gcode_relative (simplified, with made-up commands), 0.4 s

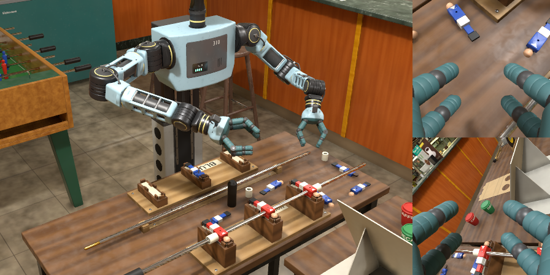R 645 -227 1173, 82 54 -20, 32 -72 -62, 41, tips 19 -29 131, 19 28 131, -19 28 131, -19 -28 131. L 511 198 968, 47 -47 -75, -70 -71 1, 42, tips 19 29 131, 19 -29 131, -19 -29 131, -19 29 131. Base. Camera 1655 -1146 1922, -71 52 -48, 59 80 0

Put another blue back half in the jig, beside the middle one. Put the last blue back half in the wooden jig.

T1 G91 G1 X66.6 Y-44.7 Z9.0 A8.7 B1.0 C-20.8 S41.2
T2 G91 G1 X63.3 Y70.2 Z-32.5 A1.2 B1.5 C26.8 S41.9
